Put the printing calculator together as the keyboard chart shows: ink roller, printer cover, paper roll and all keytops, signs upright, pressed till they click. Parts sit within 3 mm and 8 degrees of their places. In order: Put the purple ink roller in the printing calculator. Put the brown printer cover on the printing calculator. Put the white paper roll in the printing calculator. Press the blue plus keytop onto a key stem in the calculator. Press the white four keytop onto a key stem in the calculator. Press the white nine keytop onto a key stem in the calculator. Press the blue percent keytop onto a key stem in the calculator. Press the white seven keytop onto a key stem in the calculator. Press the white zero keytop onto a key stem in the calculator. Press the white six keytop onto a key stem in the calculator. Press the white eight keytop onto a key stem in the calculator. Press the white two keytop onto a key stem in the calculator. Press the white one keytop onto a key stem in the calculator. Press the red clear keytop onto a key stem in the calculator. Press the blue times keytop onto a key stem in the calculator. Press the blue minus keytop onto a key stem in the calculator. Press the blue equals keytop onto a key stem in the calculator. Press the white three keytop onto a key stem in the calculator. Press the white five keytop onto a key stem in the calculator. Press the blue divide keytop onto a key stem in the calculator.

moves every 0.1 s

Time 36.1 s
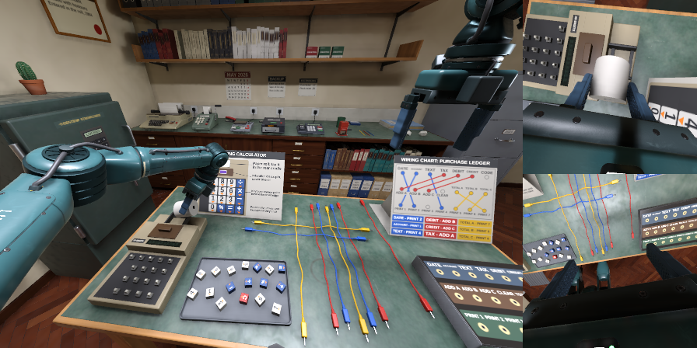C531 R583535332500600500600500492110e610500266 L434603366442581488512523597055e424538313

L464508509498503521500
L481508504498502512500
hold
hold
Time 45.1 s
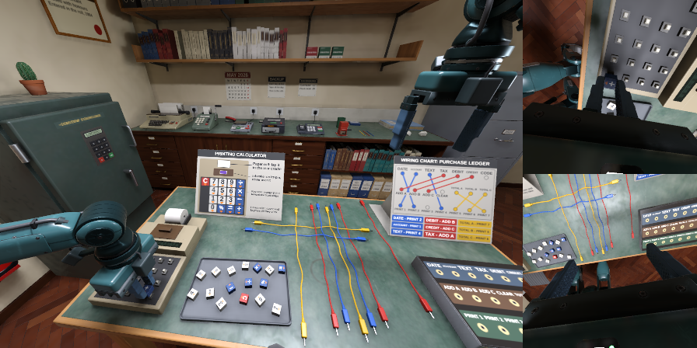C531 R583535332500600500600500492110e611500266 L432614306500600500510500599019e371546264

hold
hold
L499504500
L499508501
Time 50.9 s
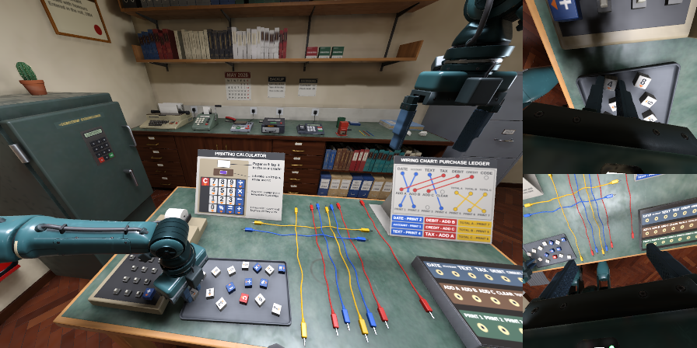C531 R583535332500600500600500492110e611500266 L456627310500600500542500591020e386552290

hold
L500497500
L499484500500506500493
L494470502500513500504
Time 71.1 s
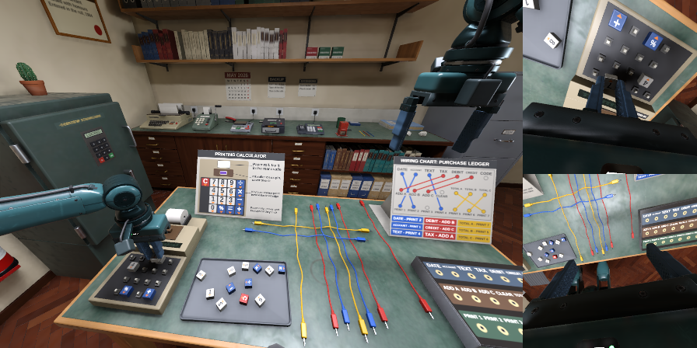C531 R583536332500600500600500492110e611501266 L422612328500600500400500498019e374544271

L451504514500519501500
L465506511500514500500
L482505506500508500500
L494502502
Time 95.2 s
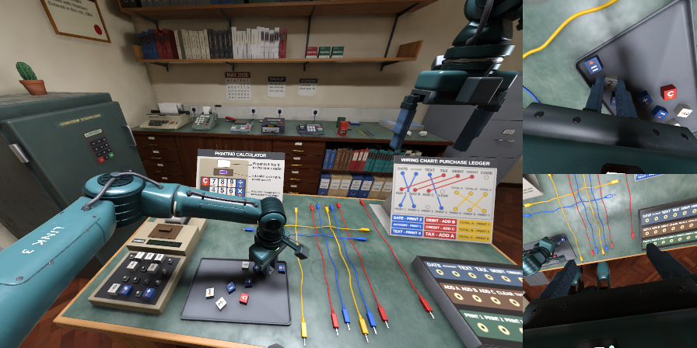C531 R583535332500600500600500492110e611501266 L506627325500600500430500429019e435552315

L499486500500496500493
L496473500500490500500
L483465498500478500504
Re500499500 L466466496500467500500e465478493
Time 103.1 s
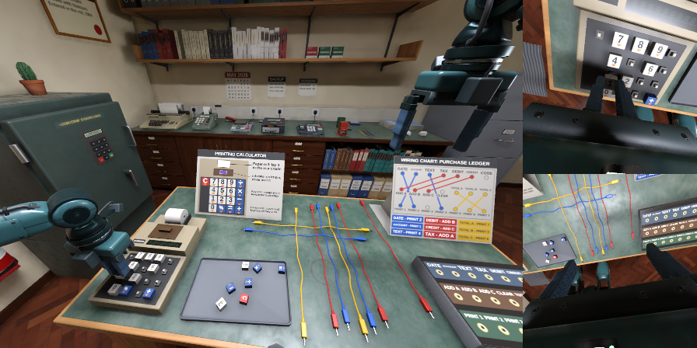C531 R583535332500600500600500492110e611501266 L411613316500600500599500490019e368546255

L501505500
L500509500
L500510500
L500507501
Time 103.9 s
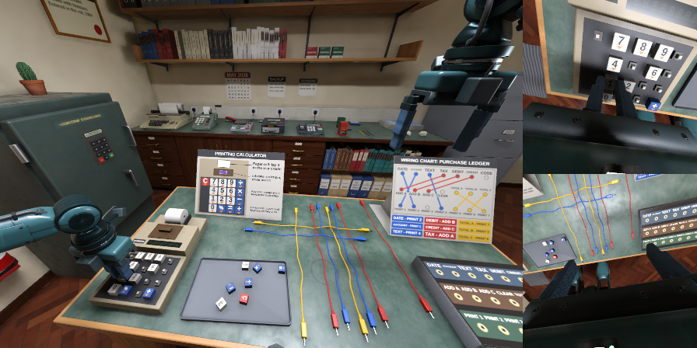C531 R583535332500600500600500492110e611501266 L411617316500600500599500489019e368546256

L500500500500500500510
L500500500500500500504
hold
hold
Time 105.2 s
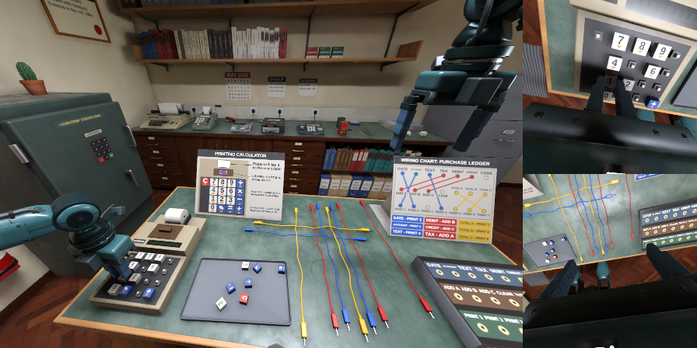C531 R583535332500600500600500492110e611501266 L411616316500600500599500489014e368546255

hold
L500502500
L500504500
L500507500
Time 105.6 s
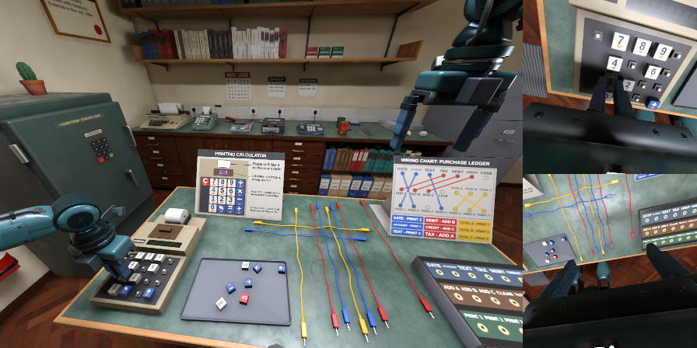C531 R583535332500600500600500492110e611501266 L411616316500600500599500489013e368546256

L500508500
L500507500
L500508500
hold
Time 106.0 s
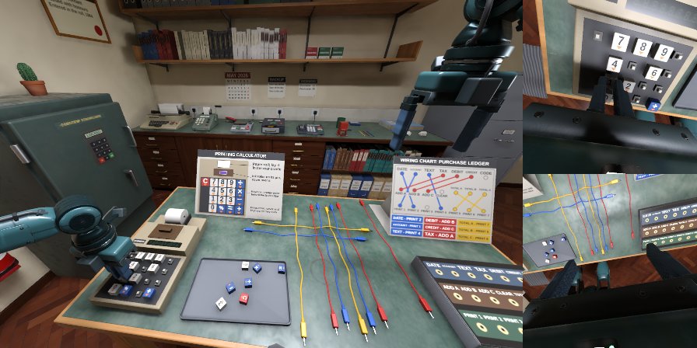C531 R583535332500600500600500492110e610501266 L411617316500600501599500489013e368546256

hold
L500502500
L500497500500500500514
L500491500
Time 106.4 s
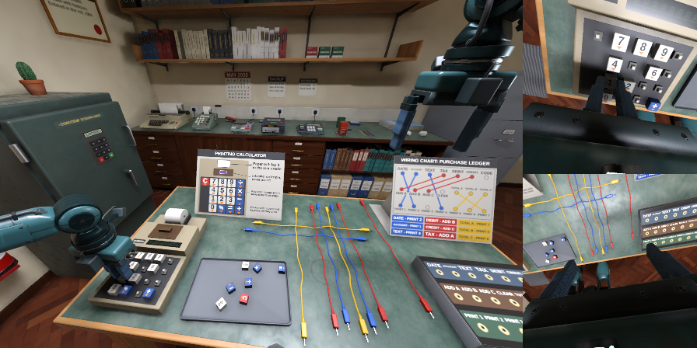C531 R583535332500600500600500492110e611500266 L411616316499600500599501489027e368546255

L503487499
L517491498
L534497496499501500500
L551500495499502500500
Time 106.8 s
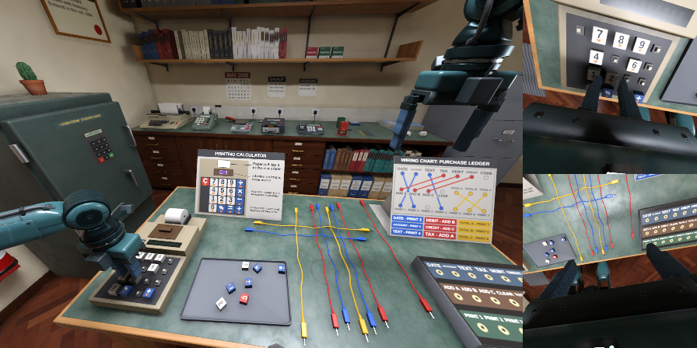C531 R583535332500600500600500492110e611501266 L420613315499600500599501488027e369546259

Re500500500 L561500494500503500500e516495543
L565500493500503499500e521494549
L565499493500503499500e529497553
L566500493500503500500e535499555
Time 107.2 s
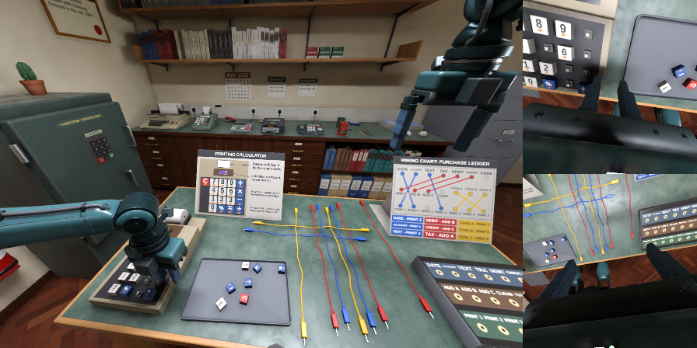C531 R583535332500600500600500492110e611501266 L447613312500600500599500484027e378545279

L566501493500503500500e543499555
L566500493500503499500e549500551
L565501493500503499500e553502546
L563506492e557506541
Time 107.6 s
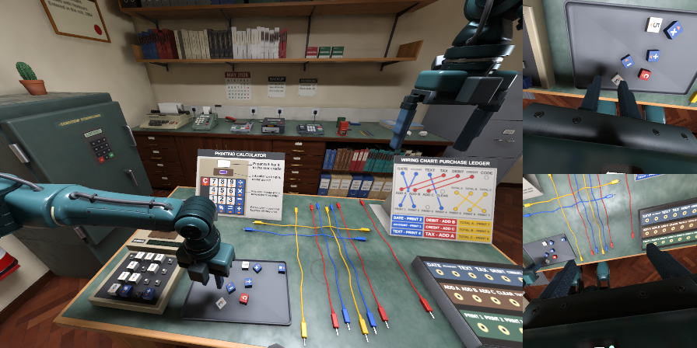C531 R583535332500600500600500492110e610500266 L475614309499600500598501479027e398544301

L558512493500502499500e556508532
L541520496500502499500
L521525498500502499500
L507518500
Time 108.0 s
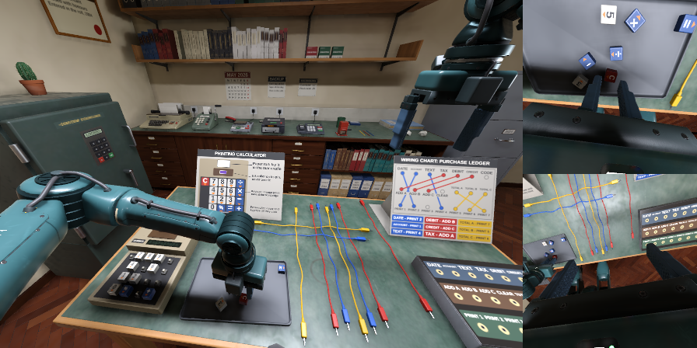C531 R583535332500600500600500492110e610500266 L489622307500600500597500477027e416549311

L502507500
hold
hold
L499506500
L499511500
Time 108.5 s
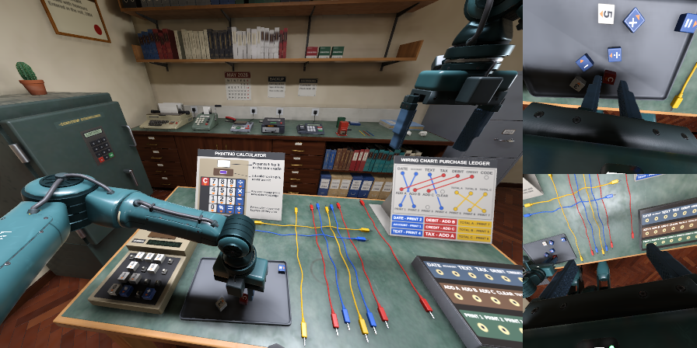C531 R583535332500600500600500492110e610500266 L490623307500600500597500477027e416551311

L500512500
L500509500
L500506500
L500502500500500500486
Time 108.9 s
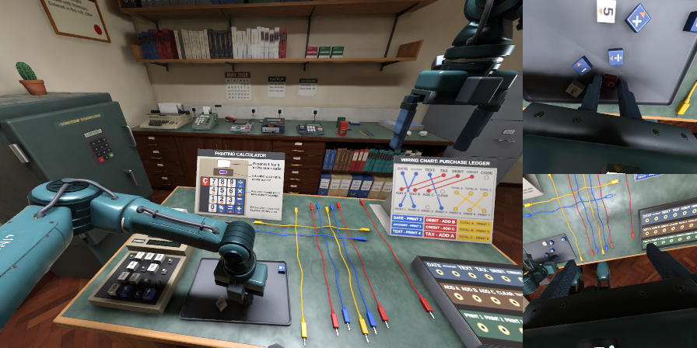C531 R583535332500600500600500492110e610500266 L489627307500600500597500477027e417553311

hold
hold
L500500500
L500498500
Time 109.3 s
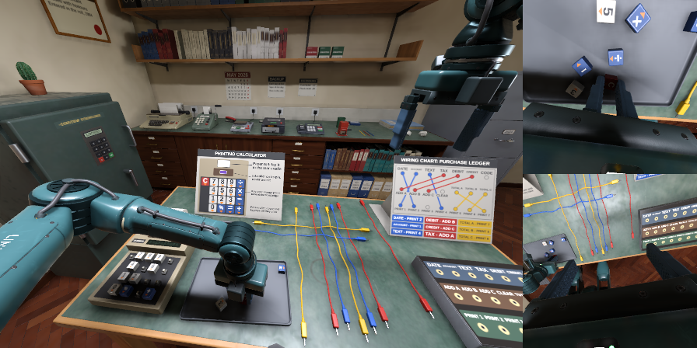C531 R583535332500600500600500492110e610500266 L490627307500600500597500477019e417553311

L499485500500496500493
L495471502500490500504
L478464506500481500500
L460466511500472500500e459480481
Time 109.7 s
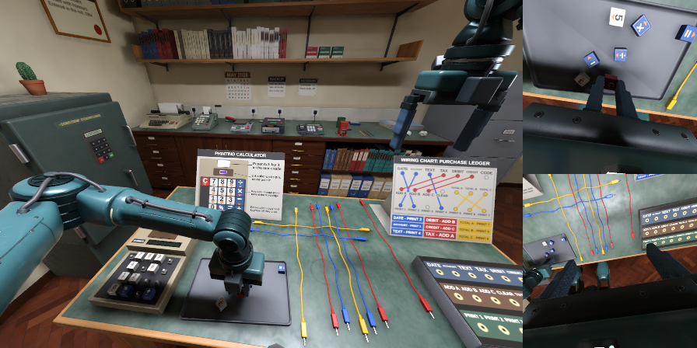C531 R583535332500600500600500492110e610500266 L486618308500600500600500491019e412548309

L445477516499467500500e449483470
L438489518499465500500
L435498518499465501500
L435499519500466501500
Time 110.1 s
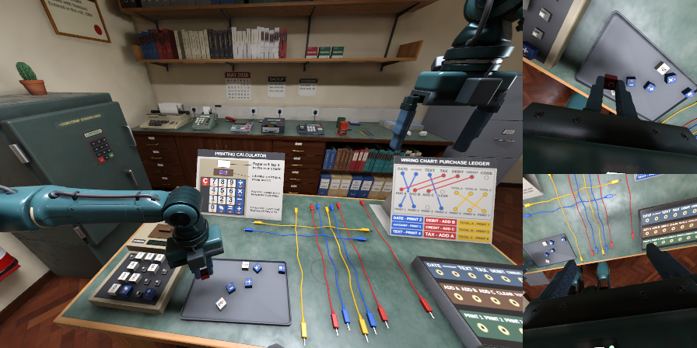C531 R583535332500600500600500492110e611501266 L462611315501600500592500539019e390544294

L434500519500466501500
L435500519500465500500
L435500518500465500500
L435500519500466501500
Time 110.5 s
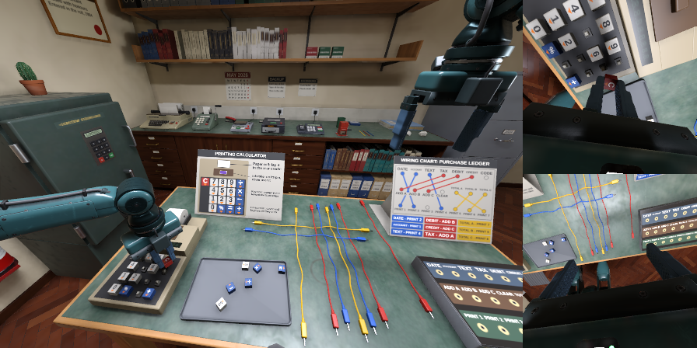C531 R583535332500600500600500492110e611501266 L434611323501600500561500579019e376546276

L436500518500467501500
L439501518500468501500e489498478
L451504514501473500500
L465507511501480500500
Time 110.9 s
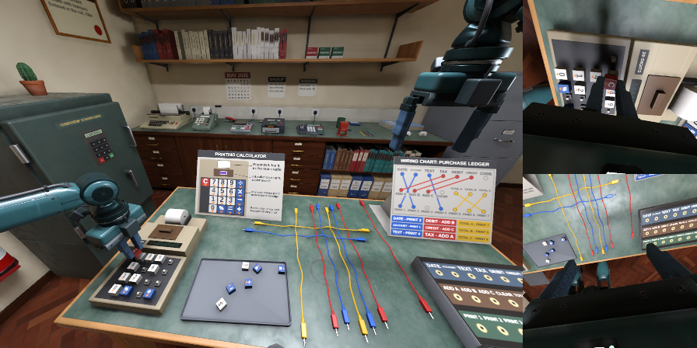C531 R583536332500600500600500492110e611501266 L408613330501600500517500599019e371546265

L482506505500489501500
L494502502
hold
hold
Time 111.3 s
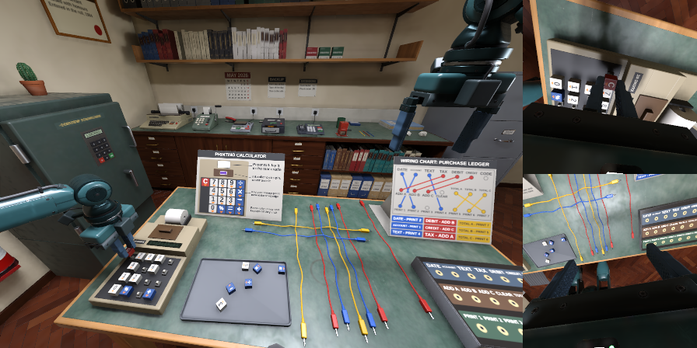C531 R583536332500600500600500492110e611501266 L405614331500600500510500599019e371546266

L501505501
L501510501
L500511500
L500509500
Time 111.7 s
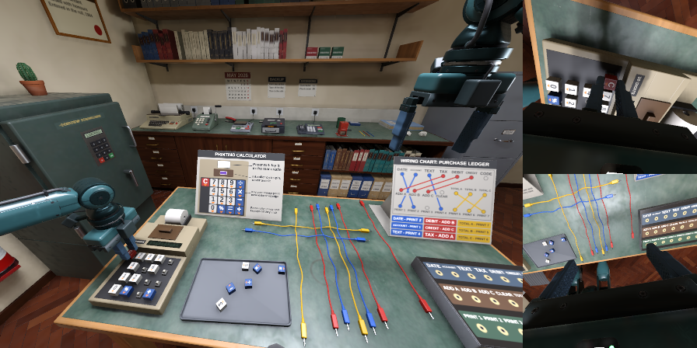C531 R583536332500600500600500492110e611501266 L405617331500600500511500599019e371547266

L500510500
L500511500
L500509500
hold
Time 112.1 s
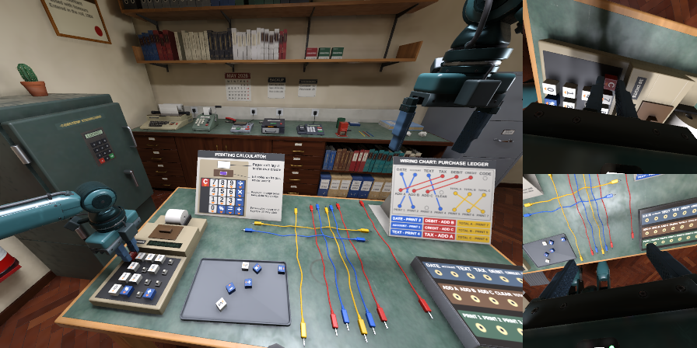C531 R583536332500600500600500492110e610501266 L405619332499600500511500599019e371548267

hold
hold
L500504500
L500501500500500499510
L500501500500500499505
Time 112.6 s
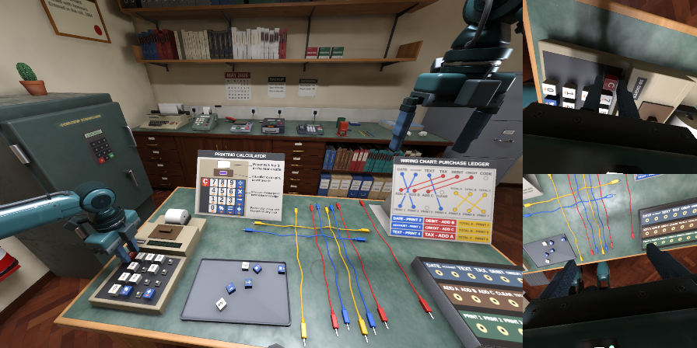C531 R583536332500600500600500492110e611501266 L405619331500600500511500599025e372547266

hold
hold
L500498500
L500492500
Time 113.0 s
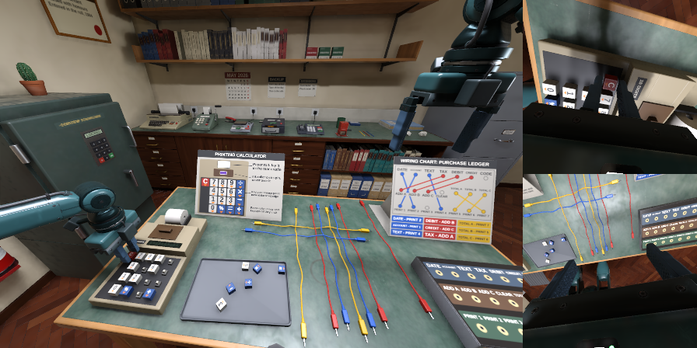C531 R583536332500600500600500492110e611501266 L405619331500600500511500599024e371548266

L503486500500501500503
L517488499500504500500
L534495499500507500500
Re499500500 L550500498500509501500e511497525
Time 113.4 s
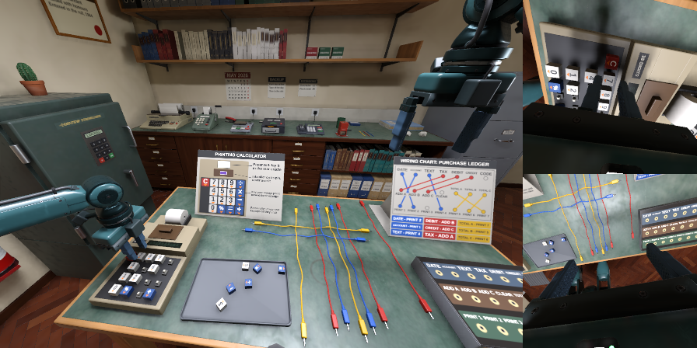C531 R583536332500600500600500492110e611501266 L415615331500600500517500598027e372547268

L560501498500511501500e515497533
L565500497500512500500e521498536
L566500497500512499500e525500540
L566500497500512500500e530499541
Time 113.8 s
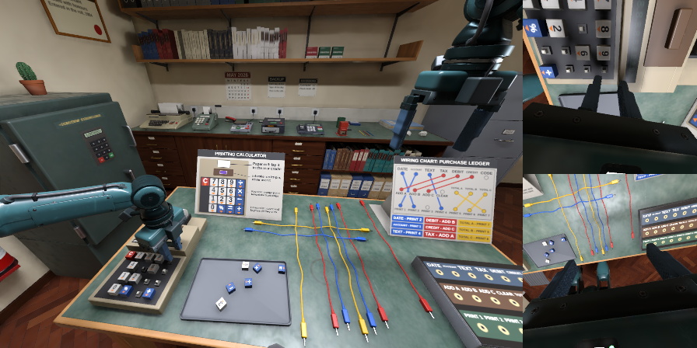C531 R583535332500600500600500492110e610500266 L441615330500600500534500594027e381546283

L565500497500513500500e535500541
L566500497500513500500e539500540
L565500497500512499500e544501538
L565500497500512499500e548501535
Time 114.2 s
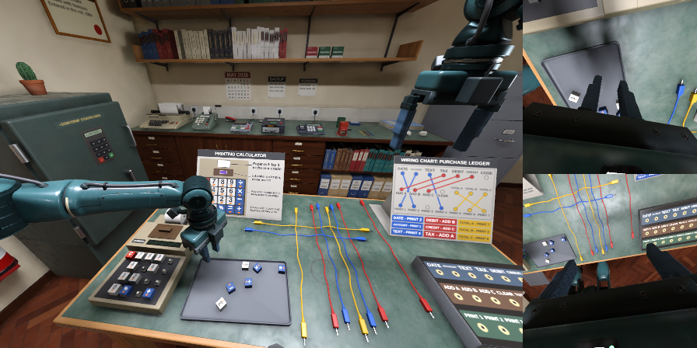C531 R583535332500600500600500492110e610500266 L469615329500600500551500586027e397545300

L565501497500512499500
L563505497500512500500
L558510497500512500500
L541517498500510499500
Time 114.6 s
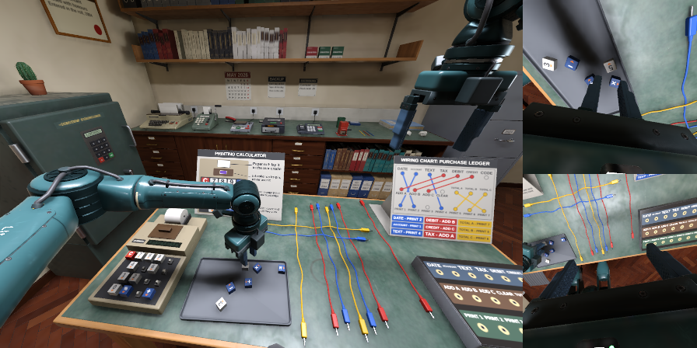C531 R583535332500600500600500492110e610500266 L494617327499600500565500576027e420548312

L522522499500507499500
L507517500
L502507501
Le499497500
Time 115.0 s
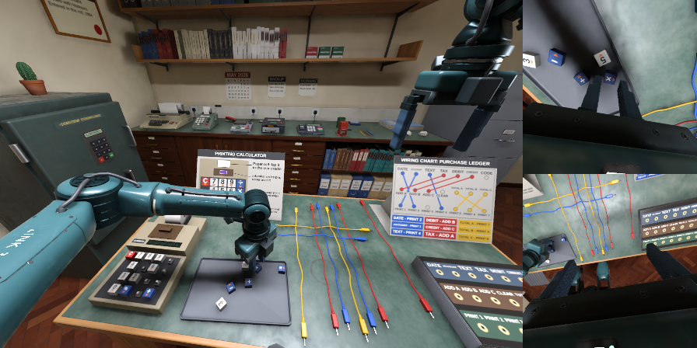C531 R583535332500600500600500492110e610500266 L498623327500600500568500573027e425552314

hold
hold
L500505500
L500510500
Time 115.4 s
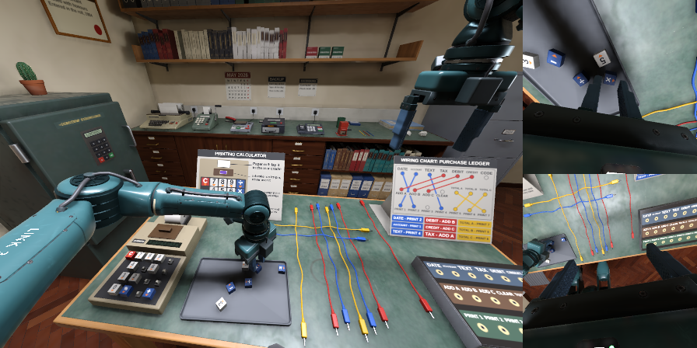C531 R583535332500600500600500492110e610500266 L498624327500600500568500573027e426552314

L500512500
L500509501
L500506500
L500502500500501500486
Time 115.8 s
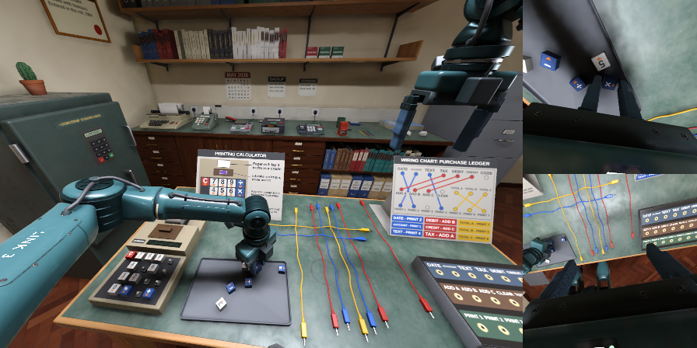C531 R583535332500600500600500492110e610500266 L498628327500600500568500573026e426554314

hold
L500500500500500500500
hold
L500498500500501500500
L499486500500507500493
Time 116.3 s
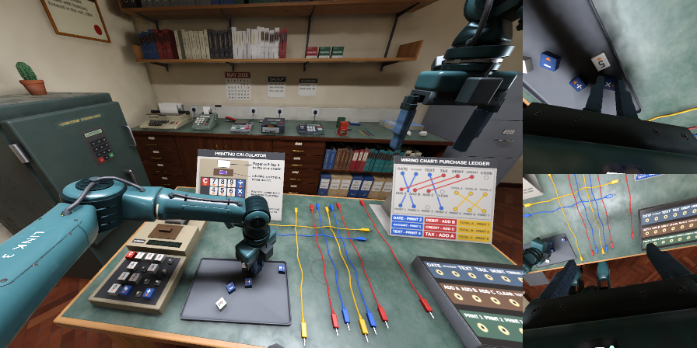C531 R583535332500600500600500492110e610500266 L498627327500600500569500573019e426554314

L497473500500514500500
L488468499500526500504
L478470497500536500500e478479495
L469477496500541500500
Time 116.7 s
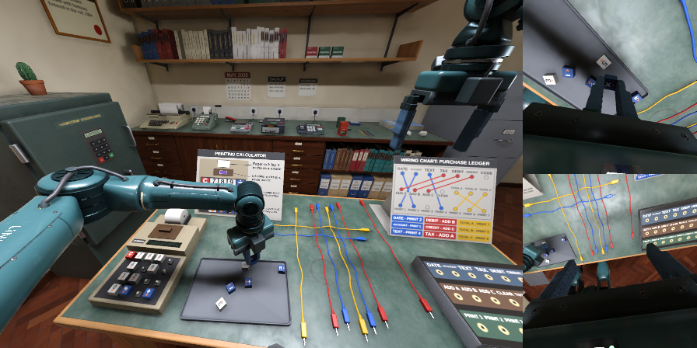C531 R583535332500600500600500492110e610500266 L493616327500600500589500545019e420547312

L463485496500542500500
L460493496500542501500
L459497496500542501500
L459500495500543501500e464496479
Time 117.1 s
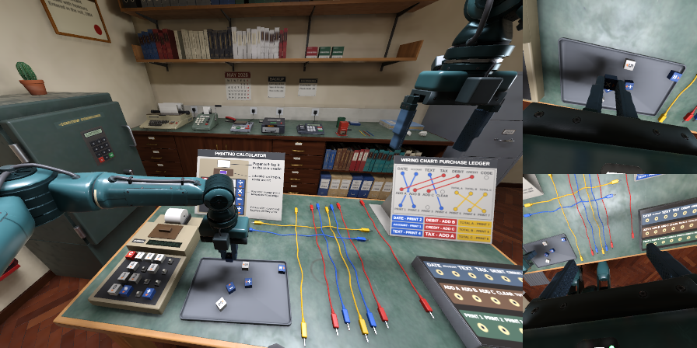C531 R583535332500600500600500492110e610500266 L477611325500600500599500486019e405544306

L459500496500542500500e466496477
L459500496500542501500e467498475
L458501496500542501500e470499474
L458500496500543501500
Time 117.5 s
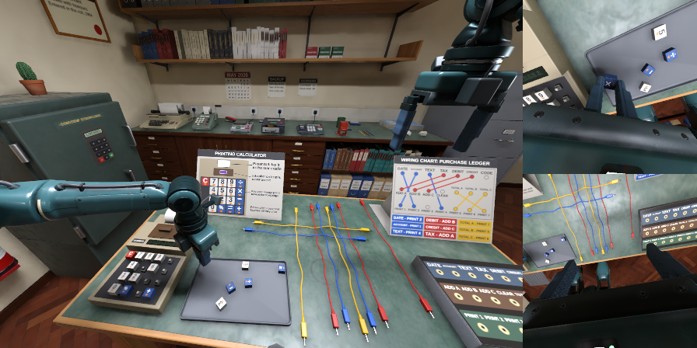C531 R583536332500600500600500492110e610500265 L457611323500600500568500426019e388543292

L459499496500542500500
L459501495500542501500
L460502496500542501500
L463504496500539501500
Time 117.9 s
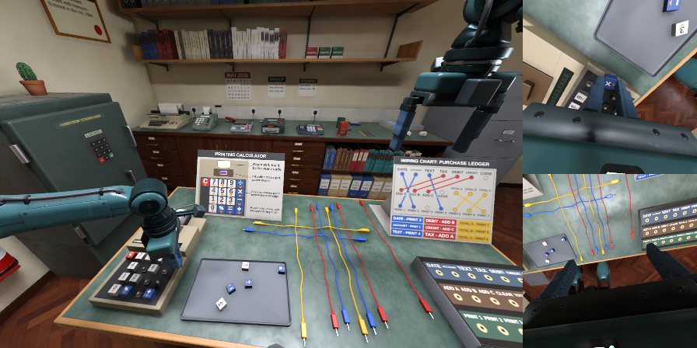C531 R583536332500600500600500492110e611500266 L442612322500600500521500402019e380544282

L470507496500534500500
L482505498500521500500
hold
hold
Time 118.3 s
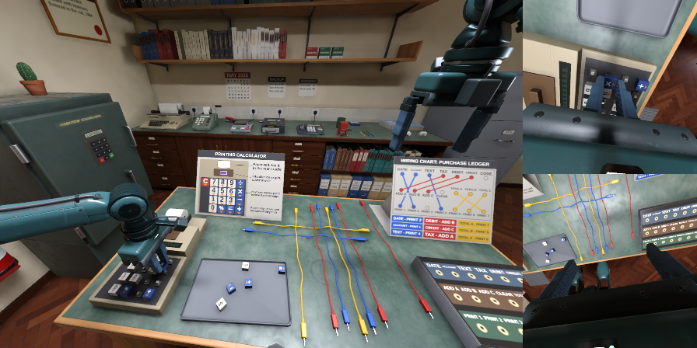C531 R583536332500600500600500492110e611500266 L434614321500600500489500401019e376545275

hold
L500505500
L500509500
L500510500
